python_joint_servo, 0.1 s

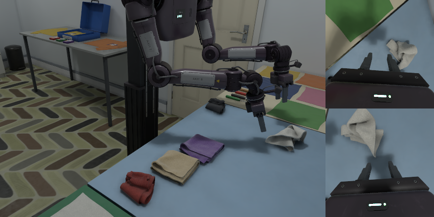R joints 15 -2 -30 79 -9 -72 16, 542 17 877, 33 14 -93, 41 -91 1, 51. L joints 16 0 13 87 -56 -91 91, 547 238 926, 20 0 -98, 72 -68 15, 44. Torso joints 861. Base. Camera 785 -1006 1425, -54 72 -45, 80 61 2
right.servo_j([0.260, -0.038, -0.532, 1.378, -0.156, -1.249, 0.272])
right.gripper.move(0.051)
left.servo_j([0.278, -0.005, 0.220, 1.516, -0.976, -1.591, 1.581])
left.gripper.move(0.044)
torso.move(0.861)
base.move(0.000, 0.000, 0.000)

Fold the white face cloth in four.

right.servo_j([0.308, -0.069, -0.562, 1.274, -0.148, -1.180, 0.263])
left.servo_j([0.262, -0.006, 0.246, 1.537, -1.005, -1.588, 1.548])
